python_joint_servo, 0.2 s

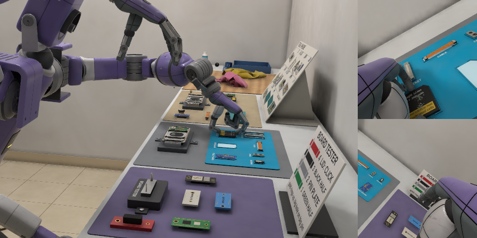R joints 28 130 52 112 -66 79 -130, 442 -199 282, 0 0 -100, 100 0 0, 96, tips 15 -12 123, 21 106 124, 4 106 125, -13 107 122. L joints 124 50 -82 93 69 -62 45, 650 187 3, -1 -14 -99, -100 9 0, 30, tips 16 -17 107, 16 -78 108, 7 -45 63, -11 -43 56. Torso joints 251. Base. Camera 554 -1121 396, -4 97 -26, 100 6 4
right.servo_j([0.489, 2.273, 0.900, 1.953, -1.146, 1.373, -2.262])
right.gripper.move(0.096)
right.move_thumb(0.015, -0.012, 0.123)
right.move_index(0.021, 0.106, 0.124)
right.move_middle(0.004, 0.106, 0.125)
right.move_ring(-0.013, 0.107, 0.122)
left.servo_j([2.157, 0.870, -1.434, 1.625, 1.212, -1.083, 0.778])
left.gripper.move(0.030)
left.move_thumb(0.016, -0.017, 0.107)
left.move_index(0.016, -0.078, 0.108)
left.move_middle(0.007, -0.045, 0.063)
left.move_ring(-0.011, -0.043, 0.056)
torso.move(0.251)
base.move(0.000, 0.000, 0.000)

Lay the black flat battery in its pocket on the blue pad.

left.servo_j([2.168, 0.869, -1.425, 1.624, 1.222, -1.098, 0.772])
left.gripper.move(0.032)
left.move_thumb(0.016, -0.015, 0.107)
left.move_index(0.016, -0.080, 0.110)
left.move_middle(0.007, -0.044, 0.064)
